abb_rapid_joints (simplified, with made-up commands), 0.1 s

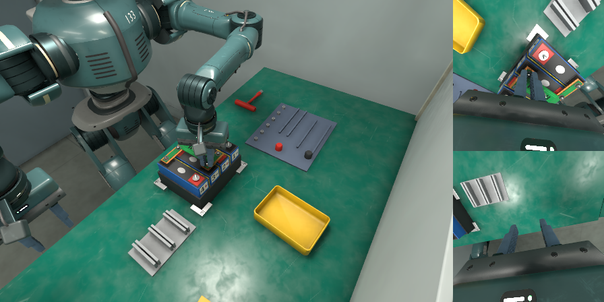R joints 102 75 -90 110 -83 100 -150, 400 -372 992, 0 0 -100, 8 -100 0, 46. L joints 90 8 -89 82 -90 91 -166, 458 -33 926, 0 0 -100, -87 -50 0, 9. Torso joints 351. Base. Camera 791 -312 1425, -47 49 -73, 76 65 -4
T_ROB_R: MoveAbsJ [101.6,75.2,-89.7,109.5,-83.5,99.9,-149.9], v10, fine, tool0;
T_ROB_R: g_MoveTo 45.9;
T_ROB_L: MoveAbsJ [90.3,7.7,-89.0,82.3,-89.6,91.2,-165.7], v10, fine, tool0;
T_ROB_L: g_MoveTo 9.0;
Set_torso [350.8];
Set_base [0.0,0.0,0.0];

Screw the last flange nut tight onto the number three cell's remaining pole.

T_ROB_R: MoveAbsJ [101.7,75.2,-89.7,109.6,-83.5,99.9,-149.9], v10, fine, tool0;
T_ROB_L: MoveAbsJ [90.5,7.6,-89.1,82.4,-89.9,91.2,-165.5], v20, fine, tool0;
T_ROB_L: g_MoveTo 24.0;
